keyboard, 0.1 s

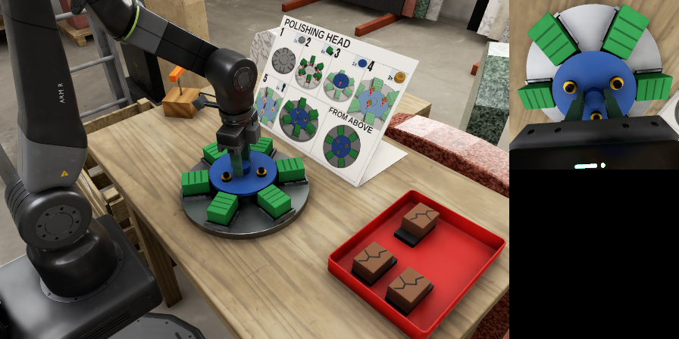R -62 554 687, 0 100 0, 38 0 93, 33. Base. Camera 631, -4 64 77, 100 6 0

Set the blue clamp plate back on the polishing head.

> f5 x10
